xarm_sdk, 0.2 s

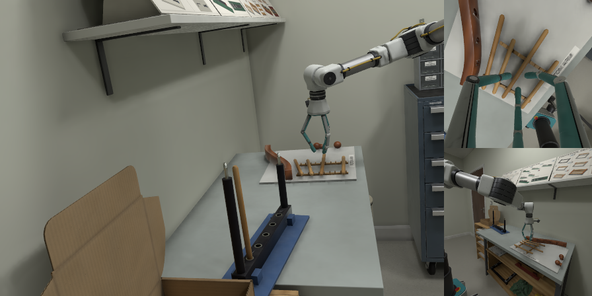R 499 -562 91, 2 -5 -100, -99 15 -3, 35, tips 0 -24 199, 20 12 200, -20 12 199. Base. Camera 689 1027 560, 12 -96 -25, -99 -8 -14
arm.set_servo_cartesian([499.1, -561.8, 91.0, -178.3, -2.9, -99.0])
arm.set_gripper_position(168)
arm.move_thumb(0.0, -23.6, 199.4)
arm.move_index(20.5, 11.9, 199.8)
arm.move_middle(-20.5, 12.0, 199.5)
base.move(0.0, 0.0, 0.0)

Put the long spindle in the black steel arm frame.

arm.set_servo_cartesian([488.8, -576.3, 74.0, -180.1, -0.2, -101.1])
arm.set_gripper_position(170)
arm.move_index(20.4, 11.3, 199.5)
arm.move_middle(-20.7, 11.4, 199.6)
